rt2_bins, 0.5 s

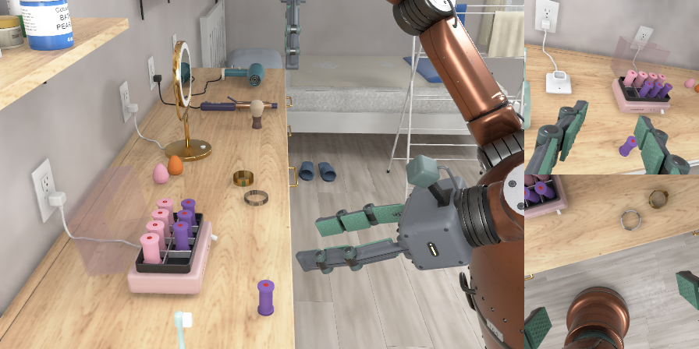R 623 -284 1169, 0 0 -100, 0 -100 0, 138. L 588 203 1050, 79 -40 -47, -39 -91 12, 60. Camera 651 722 1410, 3 -89 -45, -100 -3 0

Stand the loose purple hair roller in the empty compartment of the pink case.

0 128 128 128 128 128 128 0 146 88 89 155 165 124 145
